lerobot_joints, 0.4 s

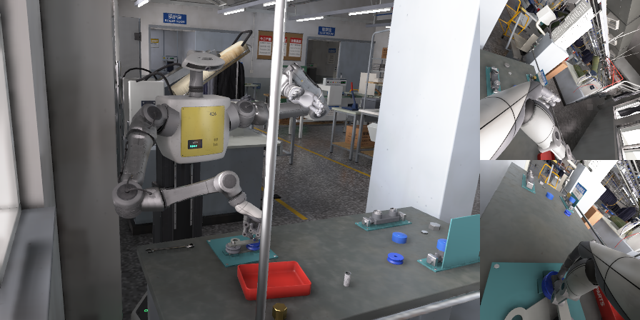R joints 41 37 -58 119 33 -71 38, 567 -41 48, 0 -2 -100, 76 65 -1, 0, tips 18 39 122, 19 62 123, 7 48 73, -11 44 65. L joints 48 86 2 139 -113 79 -23, 503 231 523, 70 -70 -15, -64 -70 31, 104, tips 9 10 133, 25 -112 135, 7 -113 135, -11 -113 131. Torso joints 773. Camera 1575 -855 678, -78 57 -25, 58 81 4
{"right_j1.pos": 40.7, "right_j2.pos": 37.1, "right_j3.pos": -58.3, "right_j4.pos": 118.8, "right_j5.pos": 32.6, "right_j6.pos": -71.1, "right_j7.pos": 38.0, "right_grip.pos": 0, "right_thumb_x.pos": 17.8, "right_thumb_y.pos": 39.1, "right_thumb_z.pos": 122.2, "right_index_x.pos": 18.8, "right_index_y.pos": 62.3, "right_index_z.pos": 123.4, "right_middle_x.pos": 7.3, "right_middle_y.pos": 47.5, "right_middle_z.pos": 73.3, "right_ring_x.pos": -10.7, "right_ring_y.pos": 44.2, "right_ring_z.pos": 65.4, "left_j1.pos": 48.0, "left_j2.pos": 86.2, "left_j3.pos": 1.8, "left_j4.pos": 138.8, "left_j5.pos": -113.0, "left_j6.pos": 78.7, "left_j7.pos": -23.3, "left_grip.pos": 100, "left_thumb_x.pos": 8.8, "left_thumb_y.pos": 9.9, "left_thumb_z.pos": 133.1, "left_index_x.pos": 24.9, "left_index_y.pos": -112.5, "left_index_z.pos": 134.8, "left_middle_x.pos": 6.5, "left_middle_y.pos": -112.5, "left_middle_z.pos": 135.3, "left_ring_x.pos": -11.4, "left_ring_y.pos": -113.3, "left_ring_z.pos": 131.3, "t1.pos": 773.2}

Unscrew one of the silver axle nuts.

{"right_j1.pos": 54.2, "right_j2.pos": 43.2, "right_j3.pos": -62.6, "right_j4.pos": 107.9, "right_j5.pos": 81.2, "right_j6.pos": -57.2, "right_j7.pos": -23.5, "right_grip.pos": 0, "right_thumb_x.pos": 18.7, "right_thumb_y.pos": 49.3, "right_thumb_z.pos": 118.6, "right_index_x.pos": 20.9, "right_index_y.pos": 53.5, "right_index_z.pos": 119.8, "right_middle_x.pos": 7.4, "right_middle_y.pos": 48.6, "right_middle_z.pos": 69.4, "right_ring_x.pos": -10.7, "right_ring_y.pos": 45.8, "right_ring_z.pos": 62.3, "left_j1.pos": 47.8, "left_j2.pos": 86.2, "left_j3.pos": 1.9, "left_j4.pos": 138.8, "left_j5.pos": -113.0, "left_j6.pos": 78.7, "left_j7.pos": -23.3, "left_grip.pos": 100, "left_thumb_x.pos": 8.8, "left_thumb_y.pos": 9.9, "left_thumb_z.pos": 133.1, "left_index_x.pos": 24.9, "left_index_y.pos": -112.5, "left_index_z.pos": 134.8, "left_middle_x.pos": 6.5, "left_middle_y.pos": -112.5, "left_middle_z.pos": 135.3, "left_ring_x.pos": -11.4, "left_ring_y.pos": -113.3, "left_ring_z.pos": 131.3, "t1.pos": 773.8}
